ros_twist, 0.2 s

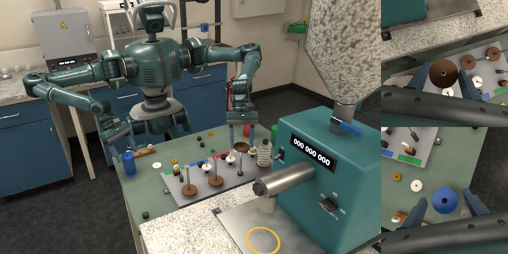R 411 -268 97, 43 25 -87, 51 -86 0, 74. L 639 117 153, 43 -24 -87, -49 -87 0, 58. Base. Camera 1327 -368 709, -80 33 -50, 41 91 -5

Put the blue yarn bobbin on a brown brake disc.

right_twist: {linear: {x: -0.002, y: 0.003, z: -0.145}, angular: {x: 0.00, y: 0.00, z: 0.00}}
right_gripper: {position: 0.074}
left_twist: {linear: {x: 0.002, y: 0.001, z: -0.064}, angular: {x: 0.00, y: 0.00, z: 0.00}}
left_gripper: {position: 0.048}
cmd_vel: {linear: {x: 0.000, y: 0.000}, angular: {z: 0.00}}
